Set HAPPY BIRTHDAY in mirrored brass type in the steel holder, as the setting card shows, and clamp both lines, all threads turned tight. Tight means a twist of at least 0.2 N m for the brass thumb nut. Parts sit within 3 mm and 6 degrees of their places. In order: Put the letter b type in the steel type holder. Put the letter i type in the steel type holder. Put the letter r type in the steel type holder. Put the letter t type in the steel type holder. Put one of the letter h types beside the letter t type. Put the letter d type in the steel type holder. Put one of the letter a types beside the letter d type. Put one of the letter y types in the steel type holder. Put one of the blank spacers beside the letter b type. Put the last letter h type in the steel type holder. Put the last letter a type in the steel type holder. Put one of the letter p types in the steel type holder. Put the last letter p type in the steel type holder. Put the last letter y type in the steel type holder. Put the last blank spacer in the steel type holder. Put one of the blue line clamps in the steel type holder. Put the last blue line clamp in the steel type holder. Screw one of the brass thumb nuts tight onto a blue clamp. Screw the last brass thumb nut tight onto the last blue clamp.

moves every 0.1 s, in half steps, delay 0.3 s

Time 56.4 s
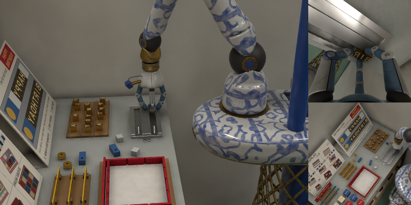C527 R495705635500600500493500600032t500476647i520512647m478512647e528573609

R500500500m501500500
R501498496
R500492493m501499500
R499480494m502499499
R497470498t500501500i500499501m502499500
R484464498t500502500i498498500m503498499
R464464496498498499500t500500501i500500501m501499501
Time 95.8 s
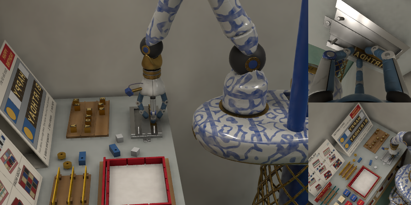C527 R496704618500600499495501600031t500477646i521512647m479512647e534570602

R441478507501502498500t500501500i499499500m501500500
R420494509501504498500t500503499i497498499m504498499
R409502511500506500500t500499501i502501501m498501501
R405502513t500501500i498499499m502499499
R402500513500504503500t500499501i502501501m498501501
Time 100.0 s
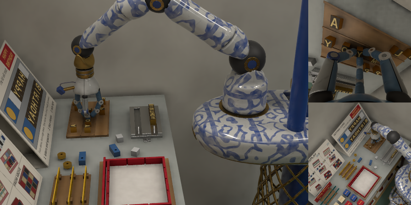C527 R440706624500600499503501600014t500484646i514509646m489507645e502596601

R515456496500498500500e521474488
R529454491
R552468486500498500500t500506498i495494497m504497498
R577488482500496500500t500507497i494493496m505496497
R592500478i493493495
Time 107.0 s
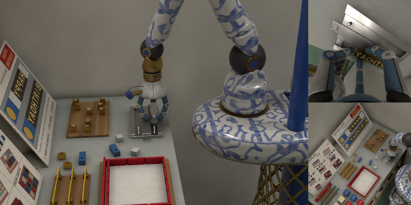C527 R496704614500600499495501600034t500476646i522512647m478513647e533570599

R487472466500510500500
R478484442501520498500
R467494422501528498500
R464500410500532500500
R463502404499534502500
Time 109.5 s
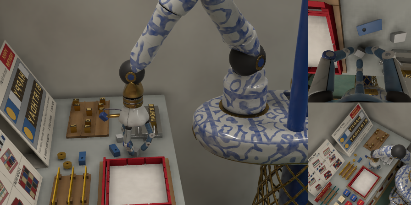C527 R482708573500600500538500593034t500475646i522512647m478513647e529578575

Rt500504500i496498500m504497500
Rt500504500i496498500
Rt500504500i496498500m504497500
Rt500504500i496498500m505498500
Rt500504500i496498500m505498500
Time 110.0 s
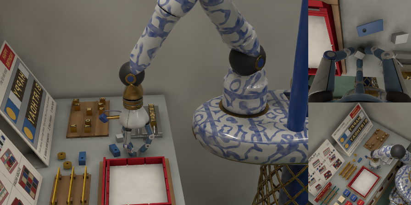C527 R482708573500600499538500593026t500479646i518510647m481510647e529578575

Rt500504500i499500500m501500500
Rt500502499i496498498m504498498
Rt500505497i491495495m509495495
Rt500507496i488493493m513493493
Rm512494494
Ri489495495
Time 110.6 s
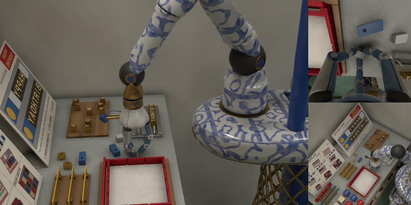C527 R482708573500600499538500593020t500483646i516509647m484509647e529578575

hold
hold
R502484501
R500466503
R501452508
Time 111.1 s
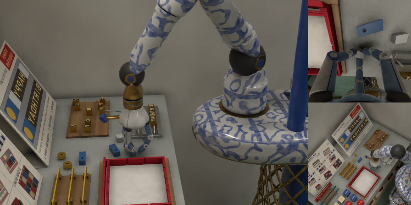C527 R482708573500600499538500593019t500483646i516509646m484508646e529578575

R500448517
R499462539500494500500
R501480564500486500500m512496495
R500494586501482498500i488496495
R499498598501480498500
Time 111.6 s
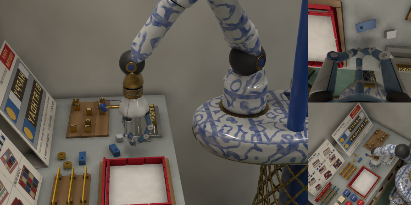C527 R482697577499600499536501593018t500485645i516508646m484508646e536572581

R501502602500478500500
R501502602500478500500
R499500600502480501500
R498500602502480501500
R499502600501480498500
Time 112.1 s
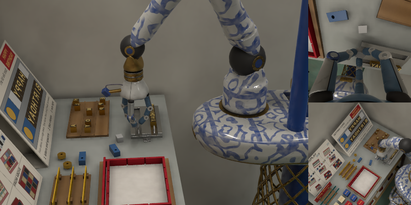C527 R482696604500600499517501599018t500485645i515508646m484508646e533571593

R500502596501480498500
R500504582502484501500
R501506567502486501500t500504498i488497495m513497494
R502512546
R500518527500496500500
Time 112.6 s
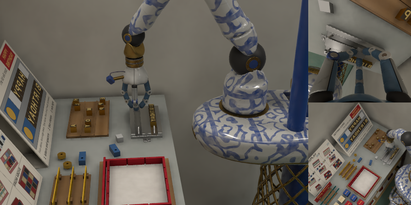C527 R482697628500600499500501600018t500485645i515508646m484508646e528572604

R499516512
R500512503
R500506500502500501500
Ri487497494
hold
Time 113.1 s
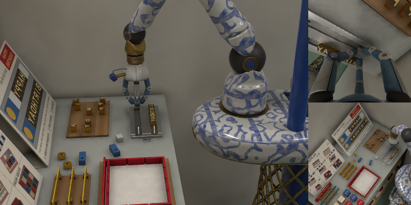C527 R482701637500600499494501600018t500485645i516508646m485508646e524575608

Rt500503499i487498495
hold
hold
R500508497
R498514496i487497494
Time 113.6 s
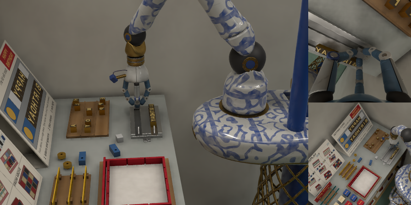C527 R482701637500600499494501600018t500485645i515509646m485508646e524575608

R498514499
R500512500
R500510500
R500510500t500502499i490498496m510498496
Rt500501500i497499499m503499499
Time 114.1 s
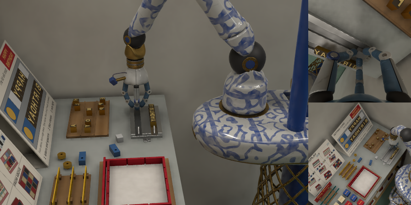C527 R482704637500600499494501600018t500485645i515509646m485508646e522576609

Rt500499500i501500500m499500500
Rt500499500i501501500m499501500
Rt500498500i501501500m499501500
R499500502t500497500i502502500m498502500
Rt500497500i503502500m497502500
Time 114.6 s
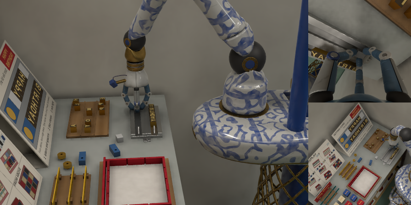C527 R482705637500600499494501600020t500484646i517509646m483508646e521577609

Ri503502500m497502500
Ri501501500
Rm499501500
hold
R502500501
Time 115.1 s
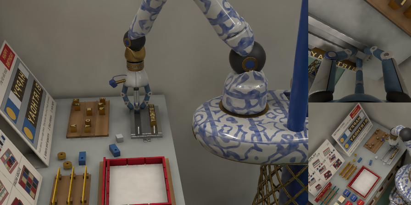C527 R482705637500600499494501600027t500480646i520511646m480511646e521577609

R502498504
R500498507
R499498512t500498500
R499500512
R500500510t500498501
R500500507
hold
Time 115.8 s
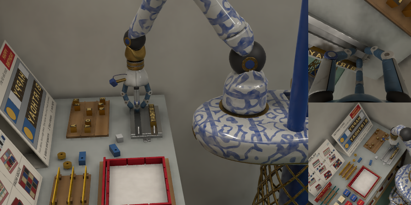C527 R482705639500600499494501600028t500479646i520511646m480511646e521577610

hold
hold
R501496496
R500490493t500502499
R499480494t500501499
R496470499t500501500i499500500m502500500
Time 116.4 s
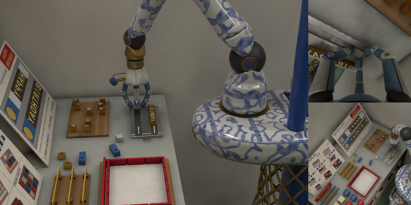C527 R481705640500600499494501600030t500477647i520511646m480511646e521577610

R481464506t500502500i497498499m503499499
R462466512501502498500t500501500i499500500m501500500
R437480519501504498500t500502499i497499499m502498499
R418496522500506500500t500505498i494496497m506496497
R408502525500508500500t500500501i499500500m501500500
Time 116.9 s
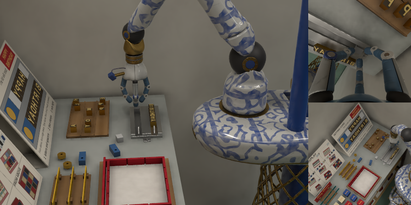C527 R477697640500600500495500600026t500479646i518510646m482511646e524575608

R406500528500508500500t500502500i497498499m503498499
R404500527500506503500t500497501i504502502m496502502
R404502527500506503500m497502502
R406502528500508503500
R411502525500506503500
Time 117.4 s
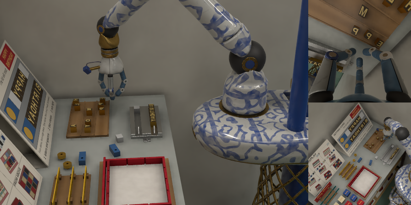C527 R452697647501600499501501600020t500481646i515509645m485509645e509588611

R425502522500504503500
R437504519500504503500
R452508515500504503500
R467510508
R482510504
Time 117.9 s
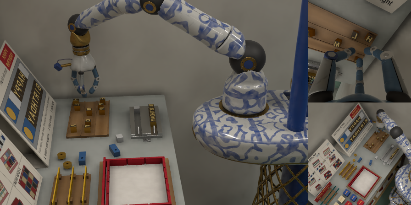C527 R431697653501600499507501600026t500479646i518510646m482511647e496606617

R494510501
R500506500
R500502500
hold
hold
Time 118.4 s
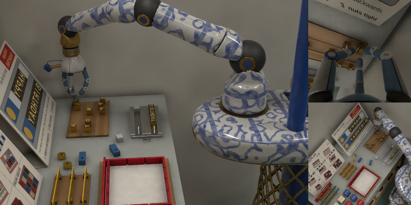C527 R425700655500600499508501600026t500479646i518510646m482511647e494612620

R500510500500502500500
R500518500
R500520500
R500518500
R500516500
R500514500
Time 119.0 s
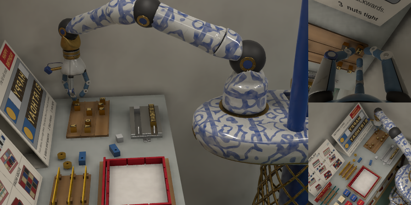C527 R425703655500600499509501600026t500479646i518510646m482511647e493613620

R500508500
hold
hold
Rt500504500i496498500m504497500
hold
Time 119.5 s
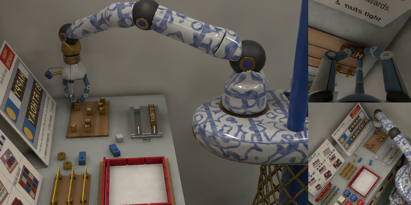C527 R425706655500600499509501600026t500479646i518510646m482511647e493615620

Rm505497500
Rt500504500i500501500m501500499
Rt500501500i498499499m503499499
Rt500503498i494497497m507496496
Rt500505497i489494495m511493495
Rt500507496i488493494m513493493
Ri489494495m512494494
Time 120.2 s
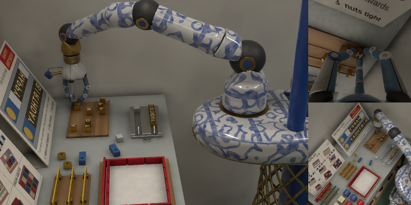C527 R425706655500600499509501600020t500483647i516509647m484509647e493615620

hold
Rt500506498i491496496m510495496
Rt500504499i492497497m508496497
hold
R502492501t500505498m508496496
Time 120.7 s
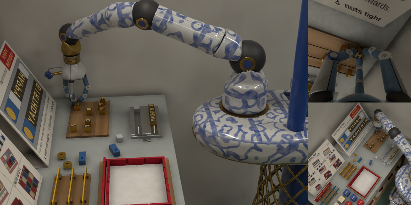C527 R425706655500600499509501600017t500484645i515508646m485508646e493615620

R503478500
R507462497
R513452495
R529460487
R552478479500496500500
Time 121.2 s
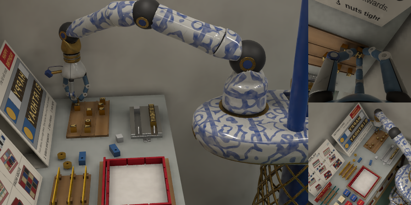C527 R425702655500600499509501600018t500483646i515508646m485508647e494612619

R571492470501494498500t500506497i490495495m510495495
R583498466500494497500t500507497i489495495m511495495
R588500463498494499500i489495494m511494494
R588500463498494499500
R588500463500494497500
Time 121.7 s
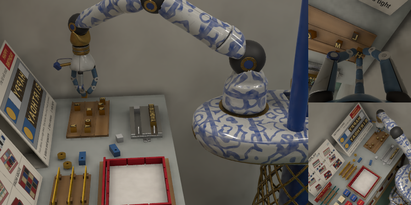C527 R438696649499600500506500600018t500484646i515508646m485508647e503594612

R588502463500492497500t500507497i489495495
R587502464500492497500
R585502465500494497500
R575502468498496499500
R563504474498496499500
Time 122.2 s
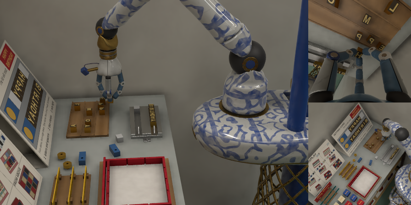C527 R463697639499600500499500600017t500484646i515508646m485508647e518579607

R547510482500496497500
R528518488
R515518493
R507512497
R503508500
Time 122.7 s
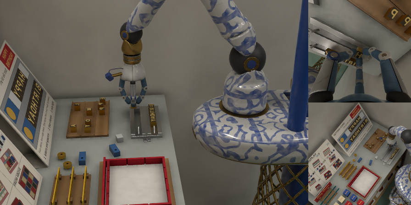C527 R481699632500600499495501600017t500484646i515508646m485508647e526574605

hold
hold
R500500500
hold
hold
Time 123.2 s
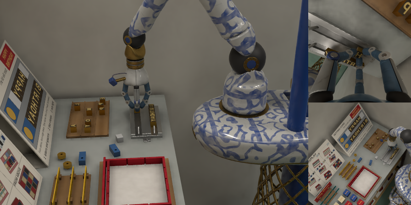C527 R482701631500600499495501600017t500484646i515508646m485508647e525574606

hold
R500506500
R500512500
R500514500500498500500
R502512501
R502510501
R500508500t500506497i492496496m508496496
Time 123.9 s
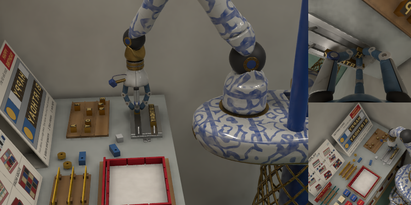C527 R482703631501600499495501600017t500484646i515508646m485508647e523575606

R500506500t500502499i497499499m503499499
R499502502t500499500i501500500m499500500
Rt500499500i501501500m499501500
Rt500498500i502501500m498501500
Rt500498500m498502500
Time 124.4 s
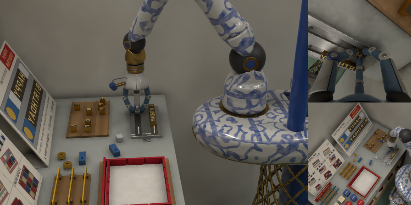C527 R482705632500600499494501600021t500481646i517509646m484508646e522576607

R500500500t500496500i504502500m496503500
Rt500497500i504503500m496503500
Ri504503500m496503501
Ri502501500m498501501
Ri500500501
R500498503i499499500
hold
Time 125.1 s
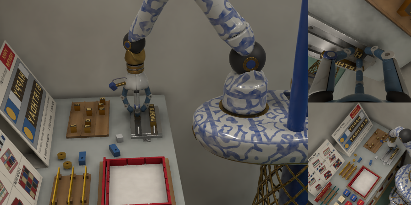C527 R482705632500600499494501600029t500478646i521511646m481511646e522576607

R500498507
R499498512t500499500i500501500
R499500514
R499500512
R499500512
R499500512
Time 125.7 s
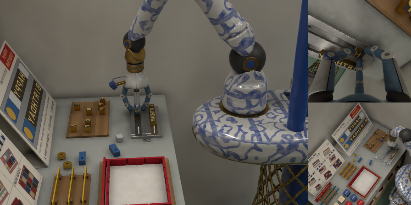C527 R482705634501600499494501600030t500477646i520511646m480511647e522576608

hold
R499498502
hold
Rt500501500
hold
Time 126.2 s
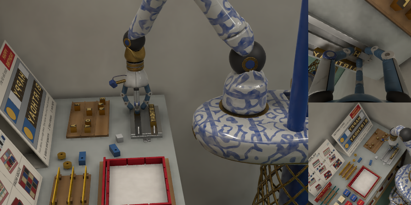C527 R482705636500600499494501600031t500476646i520512646m480511647e522577609

R501496496
R500492493
R499480494
R496470495t500502500i498499500m502500499
R483464490t500503499i497498499m505498498
R464466482t500501500i499499500m501500499
R442482468500502500500t500502499i498499499m503498499
